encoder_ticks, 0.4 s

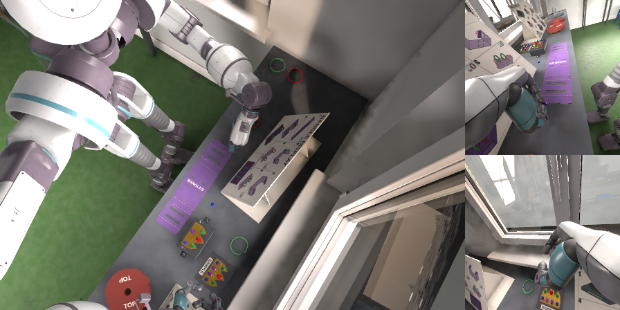R joints -6 126 -44 119 77 37 73, 461 -497 306, 19 68 -71, 97 -26 0, 12, tips 24 35 133, 26 81 135, 9 54 93. L joints 13 27 -27 117 59 -85 -38, 373 45 38, -23 -3 -97, -16 99 0, 0, tips 24 -42 133, 28 -69 136, 9 -55 81. Torso joints 548. Camera 513 -391 1420, -9 26 -96, 96 29 -1
1977,3484,1552,3397,2929,2464,2883,12,24,35,133,26,81,135,9,54,93,2192,2350,1742,3377,2718,1086,1612,0,24,-42,133,28,-69,136,9,-55,81,548

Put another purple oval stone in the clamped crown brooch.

1976,3483,1553,3396,2929,2463,2883,12,24,36,133,26,81,136,9,54,93,2242,2256,1660,3381,2641,1048,1692,0,24,-45,132,28,-67,134,9,-55,83,548
